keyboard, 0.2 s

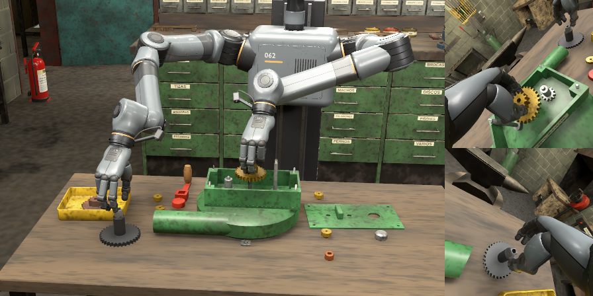R -261 660 1263, -1 100 0, -37 0 -93, 44, tips 17 17 123, 26 77 125, 6 77 124, -13 41 67. L 77 610 1371, 0 100 0, 30 0 95, 24, tips 17 -27 123, 25 -68 124, 6 -67 125, -14 -43 56. Base. Camera 763, 0 38 93, 100 0 0

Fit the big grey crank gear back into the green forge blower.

R> a1 f19 x4 thumb 0 -7 1 index 0 3 1 middle 0 3 1 L> f3 x15
